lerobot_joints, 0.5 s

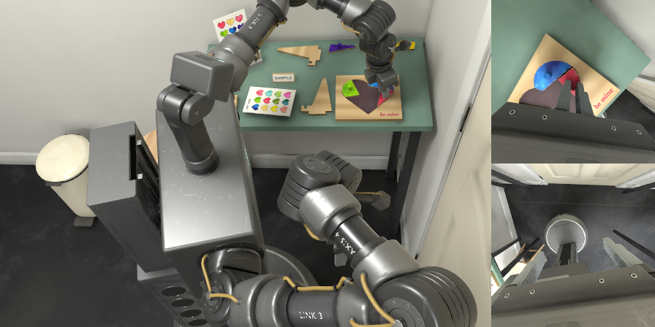R joints 131 27 -69 143 -77 52 -140, 276 -155 258, 0 0 -100, 0 -100 0, 110. L joints 110 46 -117 101 -70 2 152, 560 364 32, 18 2 -98, 14 -99 0, 11. Torso joints 597. Base. Camera 173 -572 1152, -4 57 -82, 98 -14 -15
{"right_j1.pos": 130.8, "right_j2.pos": 27.1, "right_j3.pos": -68.5, "right_j4.pos": 143.1, "right_j5.pos": -77.3, "right_j6.pos": 52.3, "right_j7.pos": -140.3, "right_grip.pos": 100, "left_j1.pos": 109.8, "left_j2.pos": 45.9, "left_j3.pos": -116.7, "left_j4.pos": 101.4, "left_j5.pos": -70.4, "left_j6.pos": 1.9, "left_j7.pos": 152.3, "left_grip.pos": 10, "t1.pos": 597.0, "forward.pos": 0.0, "left.pos": 0.0, "turn_left.pos": 0.0}

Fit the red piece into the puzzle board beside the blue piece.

{"right_j1.pos": 130.8, "right_j2.pos": 27.1, "right_j3.pos": -68.5, "right_j4.pos": 143.1, "right_j5.pos": -77.3, "right_j6.pos": 52.3, "right_j7.pos": -140.3, "right_grip.pos": 100, "left_j1.pos": 109.5, "left_j2.pos": 45.7, "left_j3.pos": -116.7, "left_j4.pos": 100.8, "left_j5.pos": -70.2, "left_j6.pos": 1.9, "left_j7.pos": 151.9, "left_grip.pos": 23, "t1.pos": 597.0, "forward.pos": 0.0, "left.pos": 0.0, "turn_left.pos": 0.0}
